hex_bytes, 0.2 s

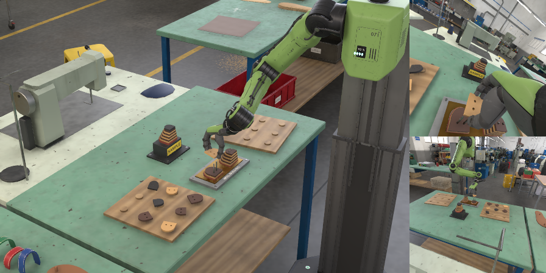R 22 1170 1945, -12 99 2, -61 -9 79, 45, tips 15 14 124, 23 74 125, 6 76 125, -10 43 56. Base. Camera 1283, 0 49 87, 100 1 0

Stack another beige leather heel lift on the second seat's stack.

8DF8BB83581A84B4E5AE0800800800800800800800800800800800800800800800
